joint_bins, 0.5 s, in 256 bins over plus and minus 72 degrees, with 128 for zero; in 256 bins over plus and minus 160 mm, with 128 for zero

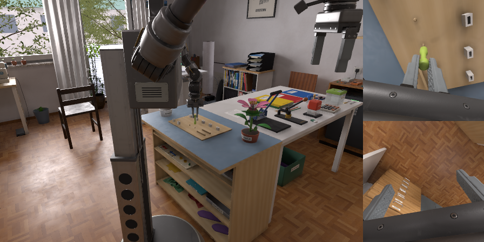R joints 145 27 -139 86 -78 47 133, 532 -344 590, 0 0 -100, 0 100 0, 110. L joints 68 92 -124 115 -36 -19 21, 199 553 103, 1 0 -100, 99 16 1, 16. Torso joints 857. Base. Camera 196 -957 681, -6 92 -38, 100 5 -2

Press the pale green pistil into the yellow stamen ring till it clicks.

128 128 128 128 128 128 128 255 144 124 156 142 81 135 157 0 128 128 128 128
